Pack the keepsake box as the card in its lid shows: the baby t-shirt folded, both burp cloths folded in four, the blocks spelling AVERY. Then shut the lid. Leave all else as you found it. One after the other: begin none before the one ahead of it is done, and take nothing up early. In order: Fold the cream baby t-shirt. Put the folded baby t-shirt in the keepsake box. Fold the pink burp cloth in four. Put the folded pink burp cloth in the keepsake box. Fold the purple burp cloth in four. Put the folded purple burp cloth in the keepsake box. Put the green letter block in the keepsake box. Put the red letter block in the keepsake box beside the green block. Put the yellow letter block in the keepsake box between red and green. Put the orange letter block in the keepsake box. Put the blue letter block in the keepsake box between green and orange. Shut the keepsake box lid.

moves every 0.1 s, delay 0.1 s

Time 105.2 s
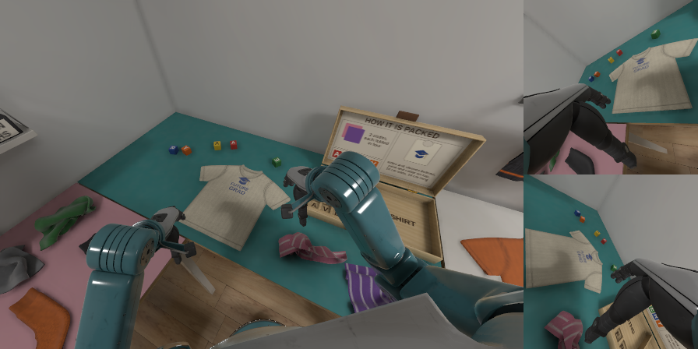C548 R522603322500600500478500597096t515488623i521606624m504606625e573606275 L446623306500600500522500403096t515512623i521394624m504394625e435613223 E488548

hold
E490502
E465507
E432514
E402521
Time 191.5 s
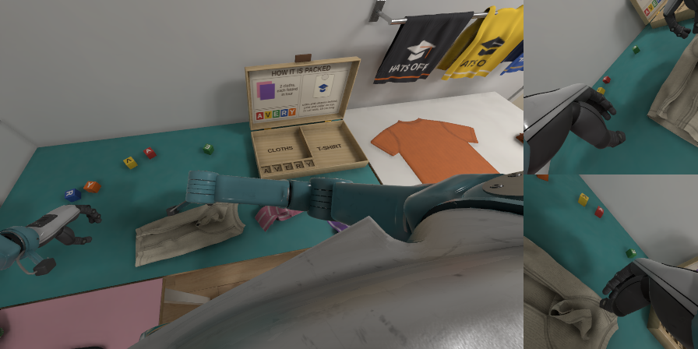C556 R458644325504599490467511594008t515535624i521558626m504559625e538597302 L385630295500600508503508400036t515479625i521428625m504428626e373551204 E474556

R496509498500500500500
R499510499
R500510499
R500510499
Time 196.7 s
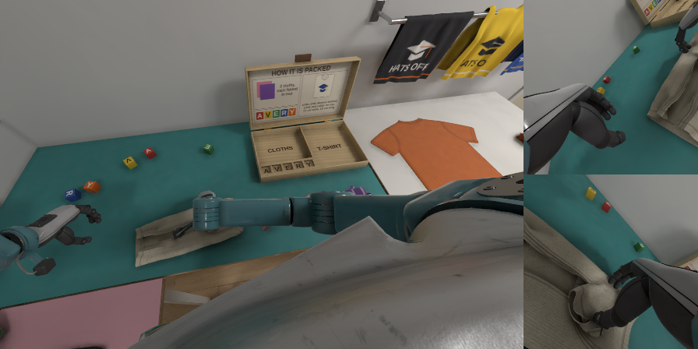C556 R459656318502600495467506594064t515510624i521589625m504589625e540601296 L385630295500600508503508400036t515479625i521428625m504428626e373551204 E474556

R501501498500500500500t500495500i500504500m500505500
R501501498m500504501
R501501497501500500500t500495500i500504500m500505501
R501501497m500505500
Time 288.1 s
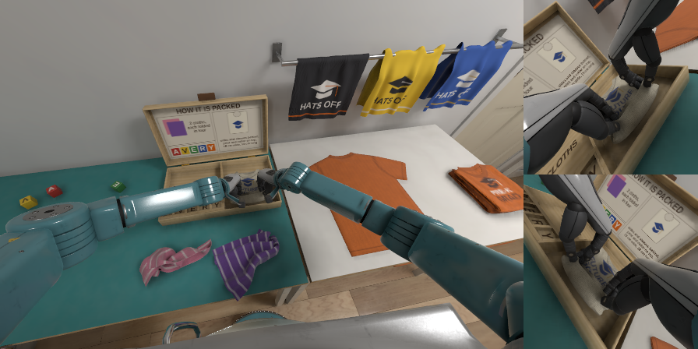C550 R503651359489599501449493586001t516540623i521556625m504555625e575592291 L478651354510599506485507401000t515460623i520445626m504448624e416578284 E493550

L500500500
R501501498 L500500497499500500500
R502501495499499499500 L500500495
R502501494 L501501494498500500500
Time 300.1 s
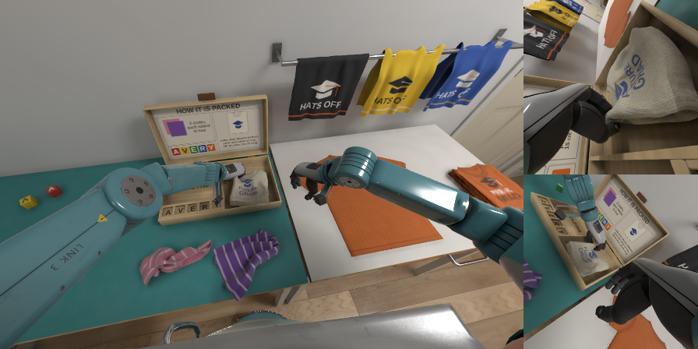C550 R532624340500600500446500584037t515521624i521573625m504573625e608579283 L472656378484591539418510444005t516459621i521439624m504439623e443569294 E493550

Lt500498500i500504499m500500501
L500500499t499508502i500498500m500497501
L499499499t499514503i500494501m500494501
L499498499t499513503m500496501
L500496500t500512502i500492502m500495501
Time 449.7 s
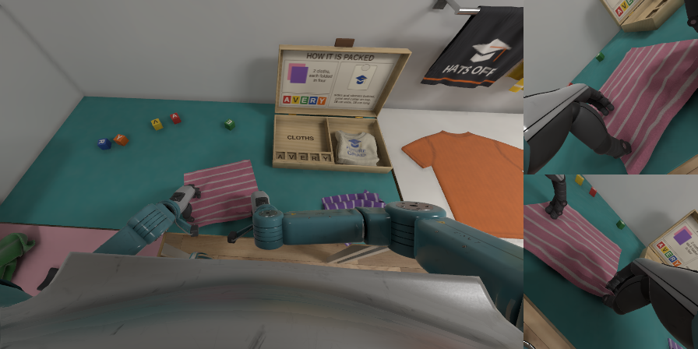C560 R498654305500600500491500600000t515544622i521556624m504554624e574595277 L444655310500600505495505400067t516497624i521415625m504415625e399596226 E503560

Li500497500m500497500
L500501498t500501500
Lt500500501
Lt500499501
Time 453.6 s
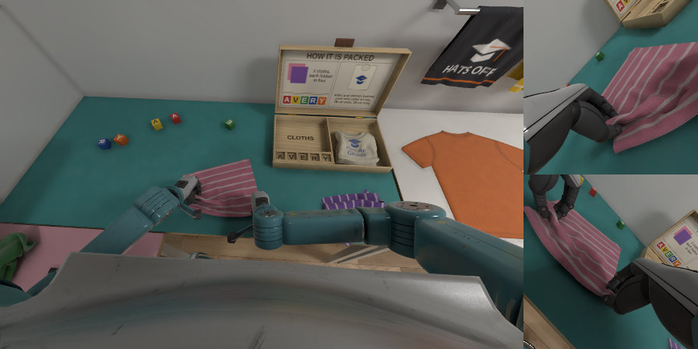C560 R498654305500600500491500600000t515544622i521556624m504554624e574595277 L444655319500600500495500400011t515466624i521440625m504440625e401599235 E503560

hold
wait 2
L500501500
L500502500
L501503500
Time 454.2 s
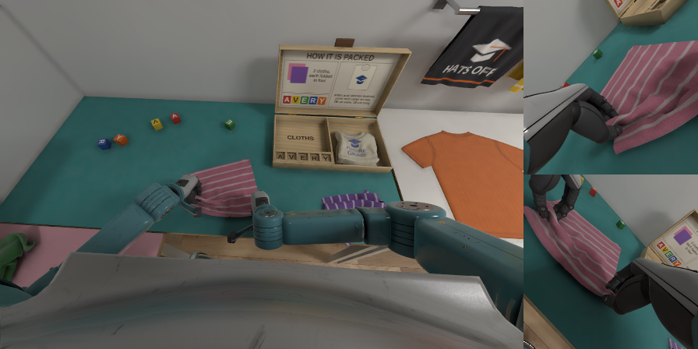C560 R498654305500600500491500600000t515544622i521556624m504554624e574595277 L444655319499600498495498400012t515467624i521439625m504440625e401599236 E503560

L500504500
hold
Lt501497500i500501500m500501500
L500503499t501492498i500504499m500503499
Lt501487496i499507497m500504498
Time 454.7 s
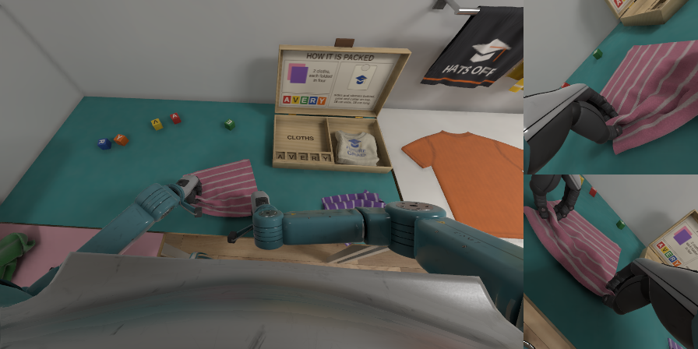C560 R498654305500600500491500600000t515544622i521556624m504554624e574595277 L444656319499600498495498400011t515466624i521441625m504440625e401599237 E503560

Lt501490497i499506498
L500502500t500497499i500502500m500501500
Lt500499500i500500501
Lt500500501
Lt500501501i500499501
L500502500t500502501i500498501m500499501
L500502502t500505501i500496501m500497501
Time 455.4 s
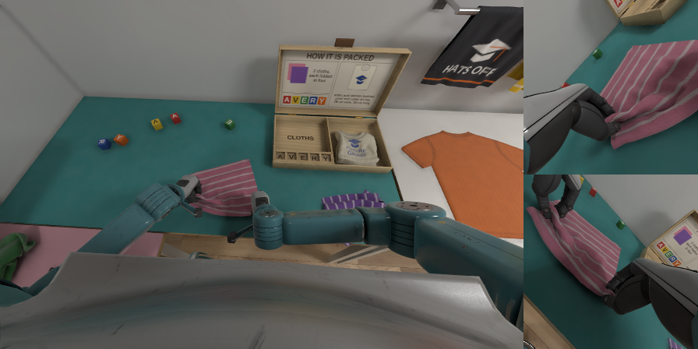C560 R498654305500600500491500600000t515544622i521556624m504554624e574595277 L444656319499600498495498400001t515460623i521445624m504443624e401599237 E503560

L500502503t500509501i500492501m500494501
L500502503t500511501i501490501m500492501
L500502503m500494500
L500502504t500512501i501488501m500490500
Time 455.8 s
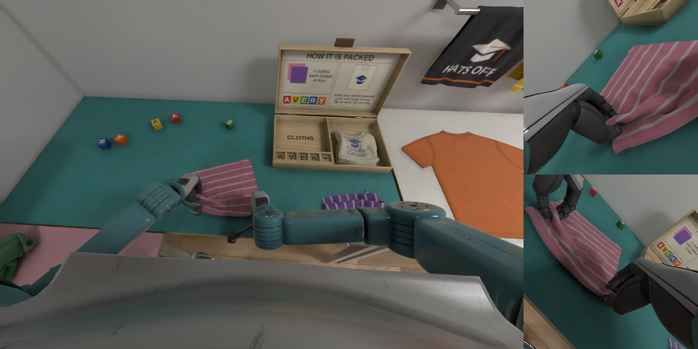C560 R498654305500600500491500600000t515544622i521556624m504554624e574595277 L445656320499600498495498400015t515468624i521438625m504437625e401599237 E503560

L500503504i500492501m500493501
L500503503t500513500i500487500m500492500
L500503502t500509500i500491500m500498500
L500503503t500511500i500487500m500493500
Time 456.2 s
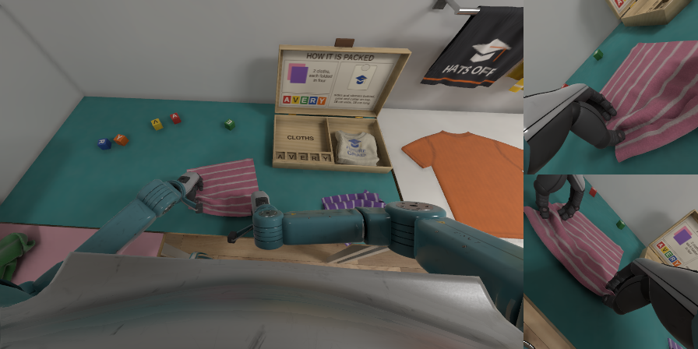C560 R498654305500600500491500600000t515544622i521556624m504554624e574595277 L445656322499600498495498400035t515479624i521429625m504429625e402599239 E503560

L500503504t500508500
L500503504t500509500i500488500m500490500
L499503503t501508499i500490500m500490500
L499503503t501508499i500490500m500490500
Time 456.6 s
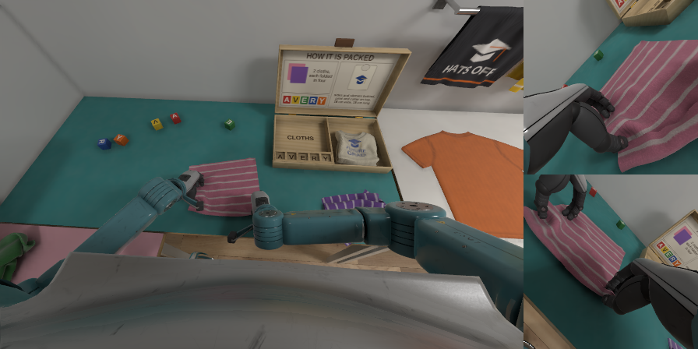C560 R498654305500600500491500600000t515544622i521556624m504554624e574595277 L445656324499600498495498400054t515489624i521418625m504422625e402600240 E503560

L499503503t501508499i500490499m500489500
L500503504t500502501i500492500
L500502504t500501501i500492500m500490500
L500502504t500498501
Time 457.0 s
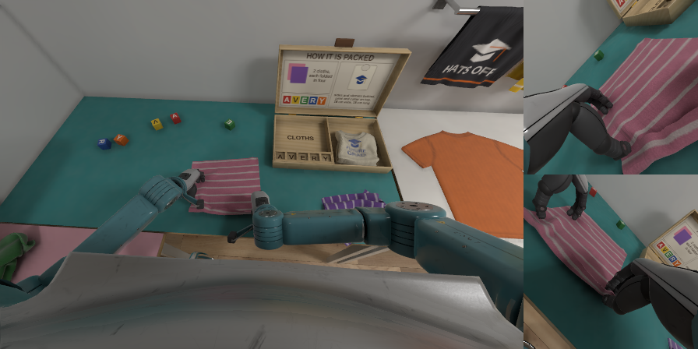C560 R498654305500600500491500600000t515544622i521556624m504554624e574595277 L445656325499600499495498400071t515496624i521408624m504412624e403600241 E503560

Li500498500m500493501
Lt500494500i500505501m500501501
L500503500t500488500i500511501m500506501
Lt501483500i500515501m500509501
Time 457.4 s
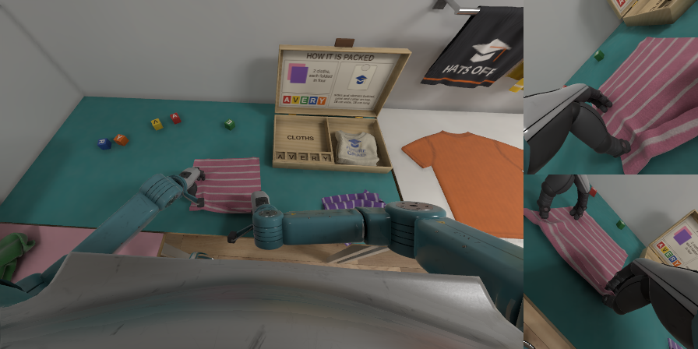C560 R498654305500600500491500600000t515544622i521556624m504554624e574595277 L445656326499600499495499400071t515493624i521407625m504407625e403600242 E503560

Lt501485499i500513500m500509500
Lt501492500m500507500
Li500506500m500507500
Li500505500m500506500
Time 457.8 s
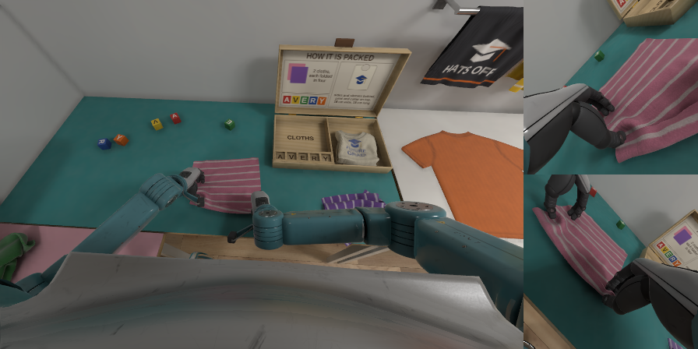C560 R498654305500600500491500600000t515544622i521556624m504554624e574595277 L445656326499600499495499400045t516478624i521419625m504418625e403600242 E503560

Lt499501500
Lt499500500m500503500
L499498498t500502500i500501500m500501500
L499492496498500499500t500501500i500502500
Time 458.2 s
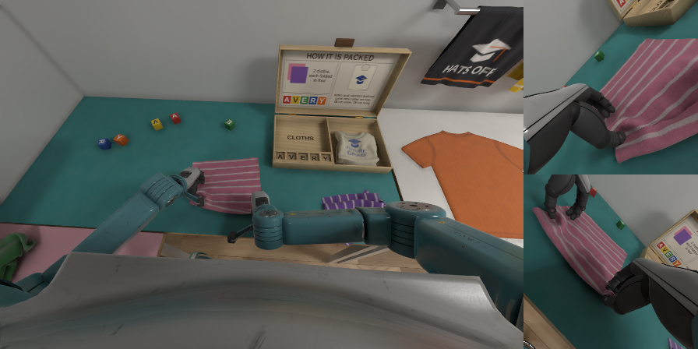C560 R498654305500600500491500600000t515544622i521556624m504554624e574595277 L445655326499600499495499400041t515479624i521422625m504423625e403600242 E503560

L499489492t500498500i500505500m500504500
L499491486498500500500t500495500i500507500m500506500
L499495483t500490500i500511500m500511500
L499498483t500490500i500512500m500511500
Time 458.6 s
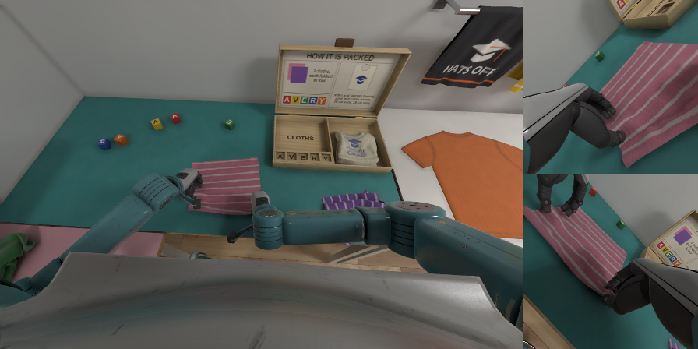C560 R498654305500600500491500600000t515544622i521556624m504554624e574595277 L445652322500600496495496400034t515476624i521428625m504428625e401599240 E503560

L499500488t500499500i500503500m500502500
Lt500496499i500504499m500501500
Lt500499500i500504500m500503500
Lt500497500
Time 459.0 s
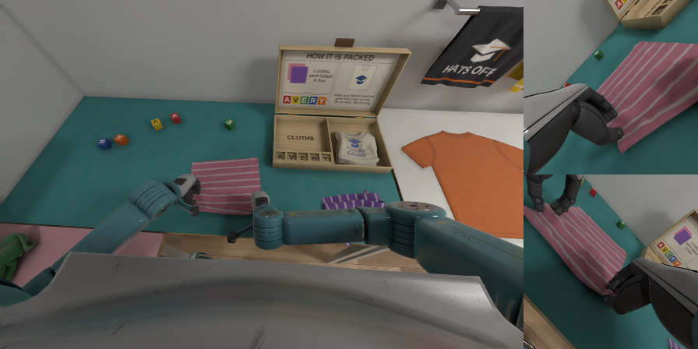C560 R498654305500600500491500600000t515544622i521556624m504554624e574595277 L444652317500600496495496400021t515470624i521435625m504433625e399598236 E503560

Lt500498500m500505500
Lt500497499i500502499m500501499
Lt500491498i500506498m500502499
Lt499500500i500499500m500501500
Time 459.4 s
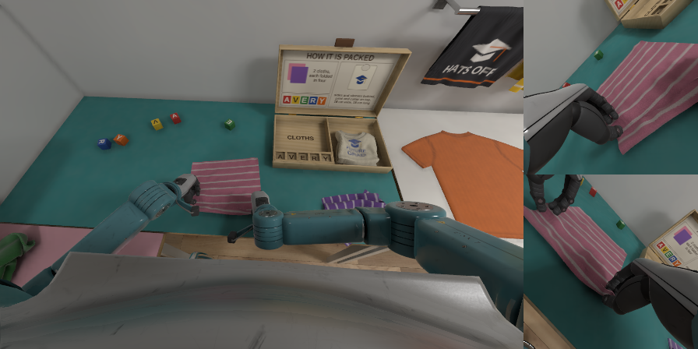C560 R498654305500600500491500600000t515544622i521556624m504554624e574595277 L444652317500600496495496400013t516467624i521440625m504438625e399598236 E503560

L500500498501499500500t500501500i500501500m500500501
L499501494503499500500t500496499i500504499m500502500
L498502491503500500500t500502501i500499500m500500501
L498504492t500498500i500501500m500501500
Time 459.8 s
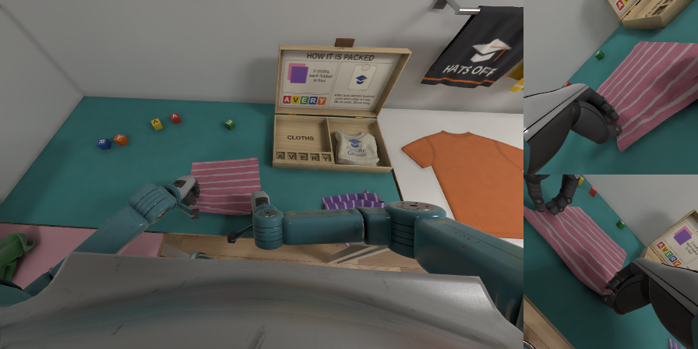C560 R498654305500600500491500600000t515544622i521556624m504554624e574595277 L444652316500600498496498400007t515464623i521444624m504440625e399598234 E503560

L499505495t500504501i500496501
Lt500502501i500497501
hold
hold
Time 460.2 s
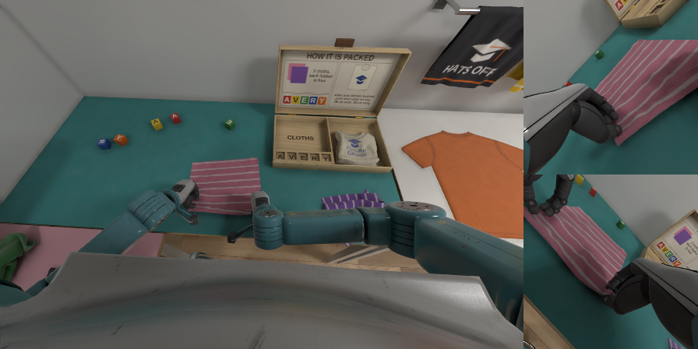C560 R498654305500600500491500600000t515544622i521556624m504554624e574595277 L444653314500600499496499400012t515467624i521440625m504440625e399597232 E503560

L500501500
L500503500
L500504500
L500505500
L500505500
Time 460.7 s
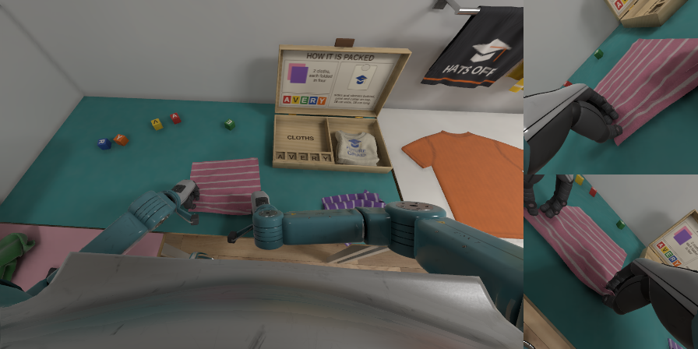C560 R498654305500600500491500600000t515544622i521556624m504554624e574595277 L444654314500600499496499400012t515467624i521439625m504440625e399597232 E503560

L500504500
L499503500
L500500500
Lt500501500
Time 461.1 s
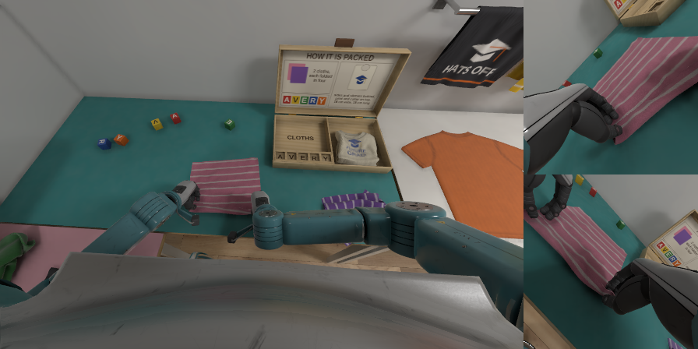C560 R498654305500600500491500600000t515544622i521556624m504554624e574595277 L444656314500600499496499400012t515467624i521439625m504440625e399598232 E503560

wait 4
L499501500
hold
L499502500
hold
L500502500
hold
Lt500503500i500497500m500497500
L499502498t500504500
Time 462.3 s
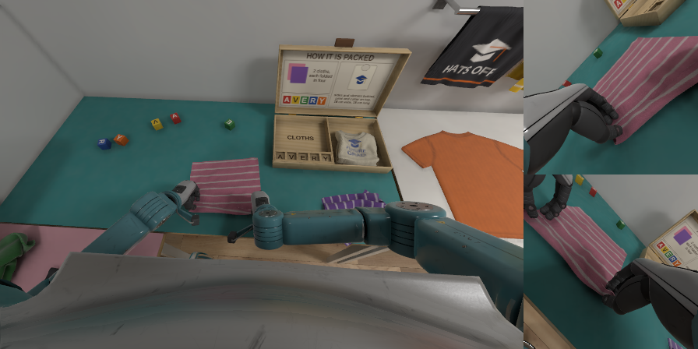C560 R498654305500600500491500600000t515544622i521556624m504554624e574595277 L444656314500600499496499400013t515467624i521439625m504440625e400598232 E503560

L499502497t500506500i500496500m500495500
L500502496t500508500i500495500m500496500
L500502496t500509500i500494500m500495500
L500502496t500510501i500493500m500493501
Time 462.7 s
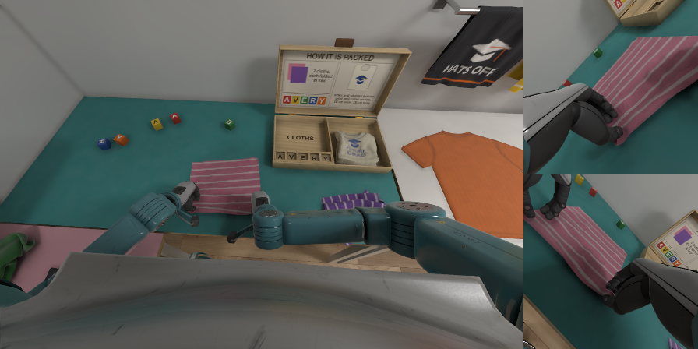C560 R498654305500600500491500600000t515544622i521556624m504554624e574595277 L444656313500600499496499400019t515470624i521436625m504436625e399597231 E503560

L499502496t500510501i500492500m500492501
L499502496t500511501i500491501m500491501
L499503496t500511500i500491500m500491500
L500503496t500510500i500492500m499490500
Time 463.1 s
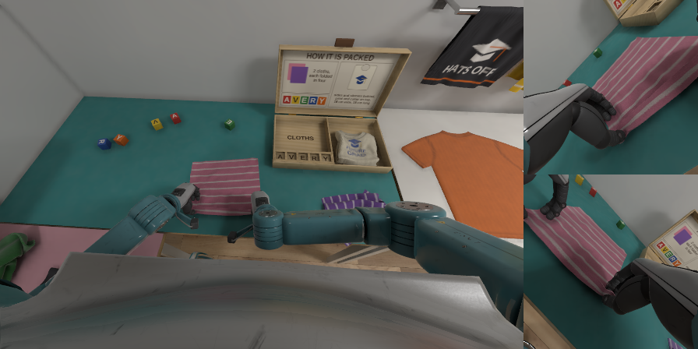C560 R498654305500600500491500600000t515544622i521556624m504554624e574595277 L443656312500600499496499400034t516478624i521428625m504430625e399597230 E503560

L500502496t500508500i500491500m499490500
L500502496t500506500i500492500m500491501
L499503496t500501500i500492500m500491500
L499503497t500498500
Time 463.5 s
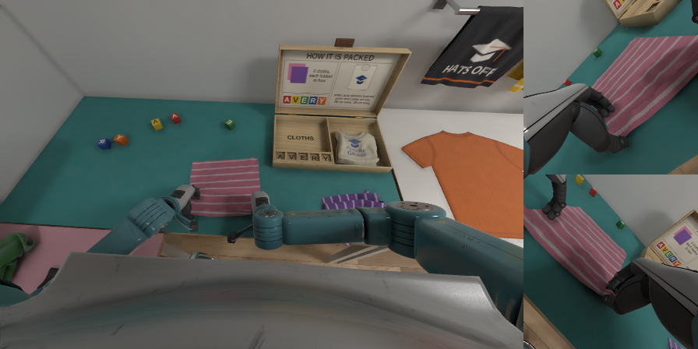C560 R498654305500600500491500600000t515544622i521556624m504554624e574595277 L443656310500600499496499400055t515489624i521420625m504420625e399597228 E503560

L500502497t500499500i500493499m500492500
L500502496i500495500m500494501
Li500497500m500496501
L500503498i500503501m500499502
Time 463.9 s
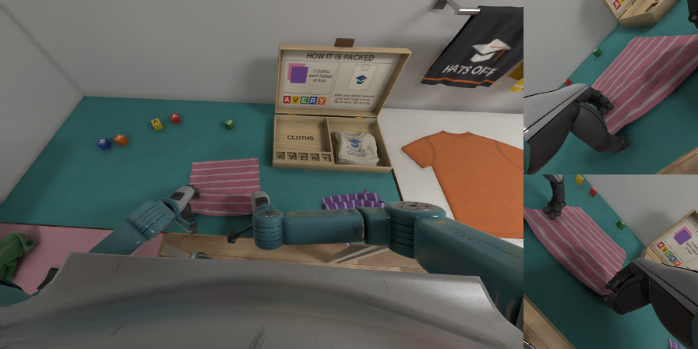C560 R498654305500600500491500600000t515544622i521556624m504554624e574595277 L443656309500600500496500400061t515488624i521412624m504413624e399596227 E503560

Li500506500m500501501
Li500506500m500502501
Li500503500
Lm500503501
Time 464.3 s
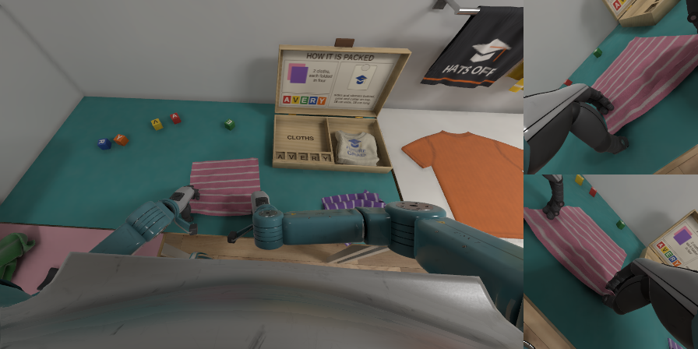C560 R498654305500600500491500600000t515544622i521556624m504554624e574595277 L443656309500600500496500400059t515489624i521417625m504413625e399596227 E503560

L500503498m500504501
hold
Lm501504501
Lm501504501
L500503498t500499500i500502500
L500498498499500499500t500496500i500503500m500501500
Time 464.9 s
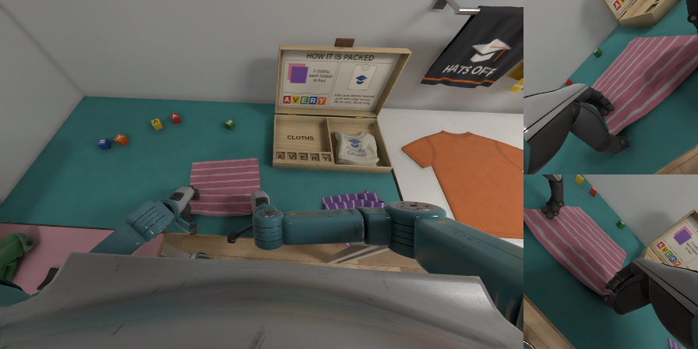C560 R498654305500600500491500600000t515544622i521556624m504554624e574595277 L443656309500600500496500400057t515489624i521417625m504417626e399596227 E503560

L500492498500500499500t500499500i500502500m499502499
L500489502t500495500i500505500m499506499
L501491505501500500500t500494500i500507500m500508500
L500495507t500489500i500512500m500512500
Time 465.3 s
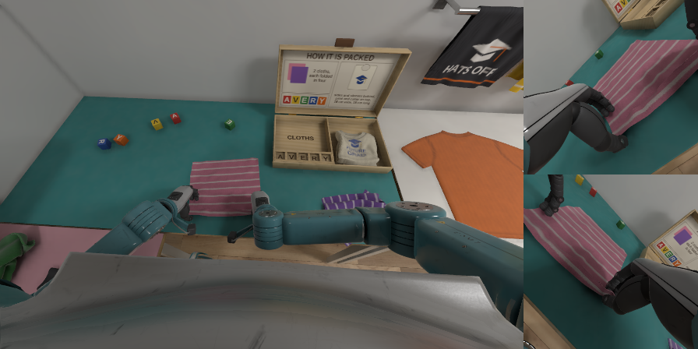C560 R498654305500600500491500600000t515544622i521556624m504554624e574595277 L443653309501600500496500400052t515486624i521420625m504420625e398595226 E503560

L500498507t500489500i500511500m500512500
L500500506t500490500i500511500m500512500
L501500505t500490500i500510500m500505500
Lt500492500i500505500m500505500
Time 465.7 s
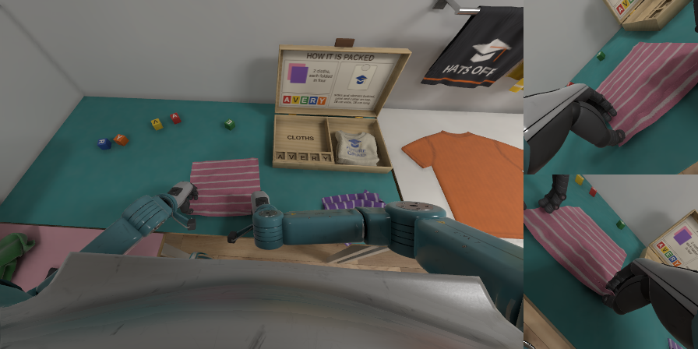C560 R498654305500600500491500600000t515544622i521556624m504554624e574595277 L443652312500600501496501400026t515475624i521433625m504434625e398596229 E503560

Lt500497500i500504500m500504500
Li500501500m500501500
Lt500497499i500504499m500502499
Lt500499500i500501500m500501500
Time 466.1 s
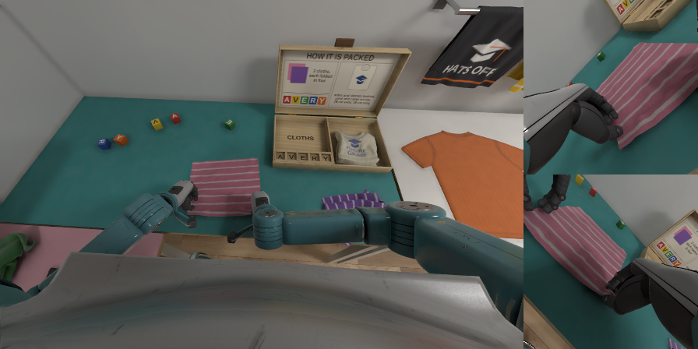C560 R498654305500600500491500600000t515544622i521556624m504554624e574595277 L443651312500600501496501400014t516468624i521440625m504439625e398596229 E503560

Lt500497499i500502499
L500501500t500492498i500504499m500503499
L499504498501500500500t499500500i500499500m500501500
L498507496502501500500t500499500i500501500m500501500
L498506497t500504501i500497501m500499500
